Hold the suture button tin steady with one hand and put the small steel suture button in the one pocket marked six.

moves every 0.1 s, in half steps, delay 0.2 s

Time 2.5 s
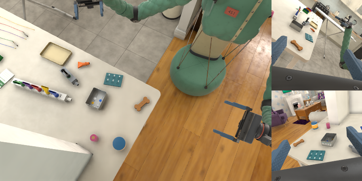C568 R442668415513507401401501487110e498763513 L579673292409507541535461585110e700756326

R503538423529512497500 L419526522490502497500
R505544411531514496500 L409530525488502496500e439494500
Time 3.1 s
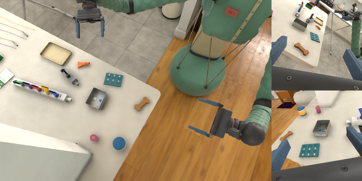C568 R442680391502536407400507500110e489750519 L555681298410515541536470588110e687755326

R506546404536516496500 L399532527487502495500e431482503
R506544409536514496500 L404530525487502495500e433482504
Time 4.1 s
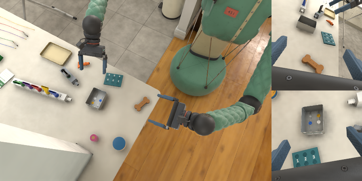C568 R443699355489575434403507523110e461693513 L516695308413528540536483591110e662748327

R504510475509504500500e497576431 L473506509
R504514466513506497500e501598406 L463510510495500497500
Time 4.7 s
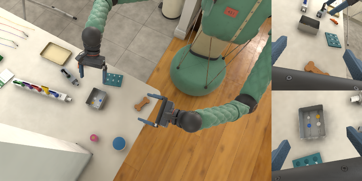C568 R443705345488583446405505530110e460704494 L504699310413531539537487592110e655745328

R507524443523510498500 L403528527487502495500e418466525
R506520454519508498500 L401532526487502495500e417462527
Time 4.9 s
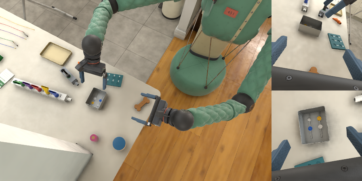C568 R444708339487588454406503533110e460709483 L496702312414534538537490592110e650743329

R506512471512506499500 L401532526487500495500e419460526
R504502488 L408534527487500495500e420460529
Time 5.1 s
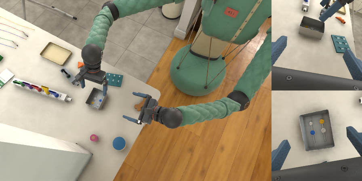C568 R444711333486591462407501537110e460712471 L486705315415537537538493592110e643740331

L423542524490500497500
L441550519494500499500
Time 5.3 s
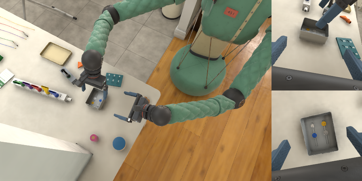C568 R445712330486593465408500538110e461713464 L475709317416540536538497592110e635736334

L462554512
R503496499 L476546512
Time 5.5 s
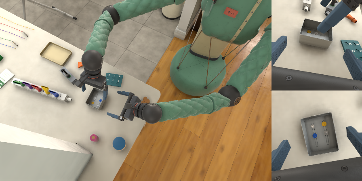C568 R445712330486593465408500538110e461713464 L468714319416542535539499592110e628733336

L487532509
hold
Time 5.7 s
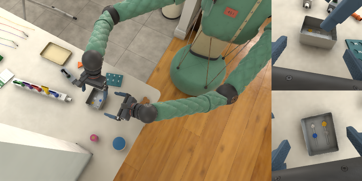C568 R445712330486593465408500538110e461713464 L464720320416542535539500592110e625733339

hold
hold
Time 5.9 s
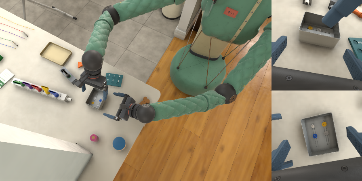C568 R445712330486593465408500538110e461713463 L462723321416542535538500592110e624735340

L502496501
R502496501
hold
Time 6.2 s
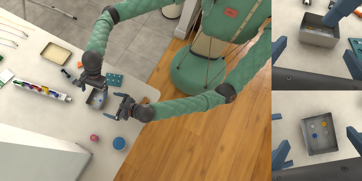C568 R445712330486593465408500538110e461713464 L462723321416542535538500592110e624735340

R503492504 L504492500
R505492503 L505492503
hold
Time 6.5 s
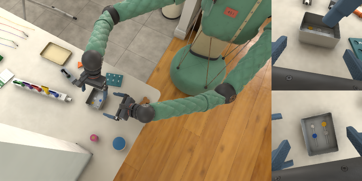C568 R444712330486593465408500538110e461713464 L462723321416542535538500592110e624734341

L504496502
hold
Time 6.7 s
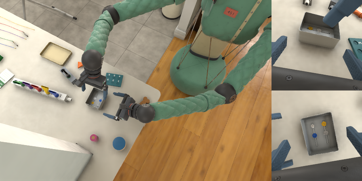C568 R445712330486593465408500538110e461713464 L462723321416542535538500592110e624734340

R503498499500500500460 L501496503
R502504492497500501460 L491500509
R500512482492500503460 L478508516
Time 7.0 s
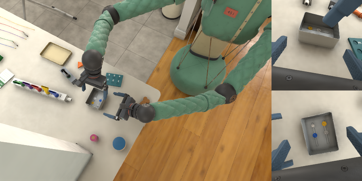C568 R445712330486593465408500538110e461713464 L463723321416542535538500592110e624735340

R500520478489500503460 L468514524e464478518
R499524475487500503460 L462518526e465470511
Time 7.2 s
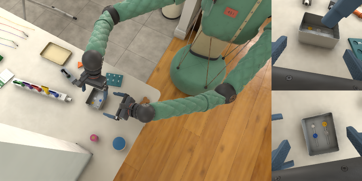C568 R445712330486592465408500538104e461713463 L462723322416542535538500592110e624734341

R501520476487500503460 L463518519
R502518479489500503468 L470518514
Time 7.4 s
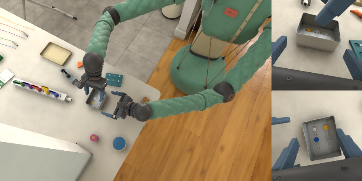C568 R444715327485591461408501538069e462715464 L458725324416542535539500592110e621733342

R500510482491500504500 L478510513e466478519
R500508487494500504500 L484508510e475476510
